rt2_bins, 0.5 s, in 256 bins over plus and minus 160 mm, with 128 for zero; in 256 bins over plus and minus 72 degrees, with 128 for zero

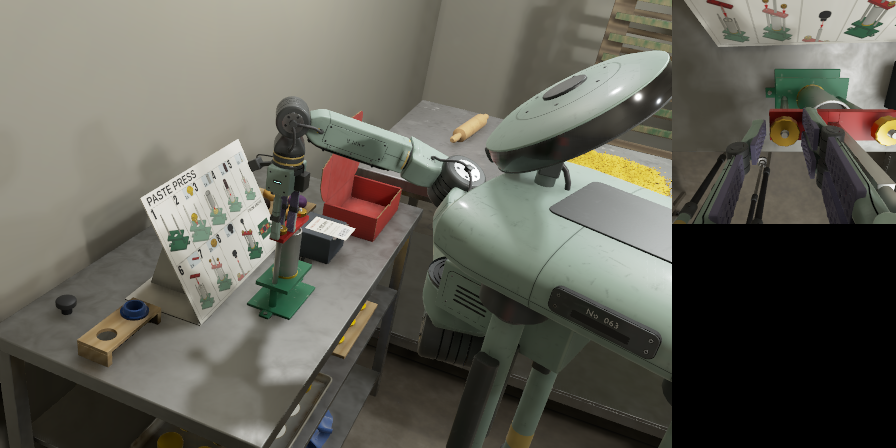R 694 -49 995, 0 0 -100, 34 -94 0, 37. Base. Camera -137 836 1654, 54 -70 -46, -74 -66 13

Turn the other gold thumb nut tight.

0 128 128 128 128 128 230 175 128 128 128
